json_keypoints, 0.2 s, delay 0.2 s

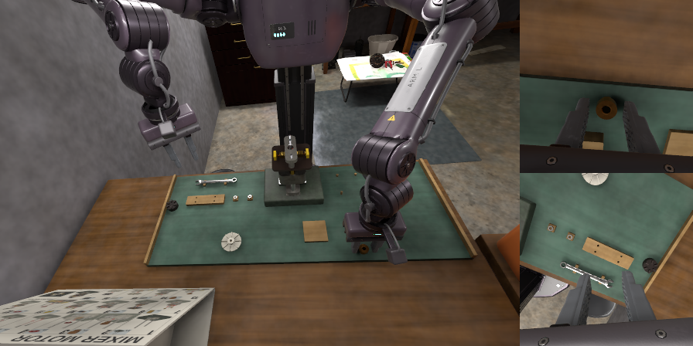R 465 -275 229, -1 0 -100, 53 -85 0, 32. L 601 139 36, 1 0 -100, 3 -100 0, 35. Base. Camera 879 -22 623, -66 -13 -74, -6 99 -13
{"right": {"points": [465.7, -274.8, 348.9, 451.3, -252.8, 229.0, 478.8, -296.8, 228.9]}, "left": {"points": [600.3, 138.7, 156.2, 601.7, 111.3, 36.1, 600.1, 166.4, 36.2]}, "base": [0.0, 0.0, 0.000]}

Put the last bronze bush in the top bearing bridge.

{"right": {"points": [465.9, -274.9, 348.8, 451.6, -252.9, 228.9, 479.1, -297.0, 228.7]}, "left": {"points": [600.5, 138.4, 156.1, 601.4, 120.8, 36.0, 600.4, 156.7, 36.1]}, "base": [-0.2, 0.0, 0.000]}
